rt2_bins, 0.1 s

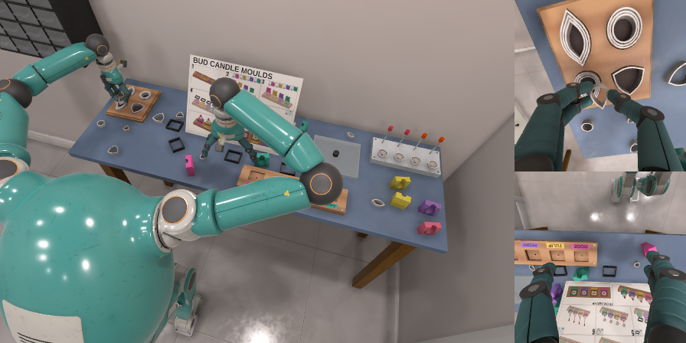R 332 -279 211, 0 0 -100, 0 100 0, 126, tips 0 -75 146, 12 74 147, -12 74 147. L 623 246 65, 0 -1 -100, -31 -95 1, 18, tips 0 18 145, 12 -18 146, -12 -17 146. Base. Camera -185 -442 929, 55 8 -83, 19 -98 3

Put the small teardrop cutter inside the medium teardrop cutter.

0 128 128 128 128 128 128 0 128 128 128 128 128 128 128 128 128 130 130 124 127 128 126 248 128 128 128 128 128 128 128 128 128 128 128 128
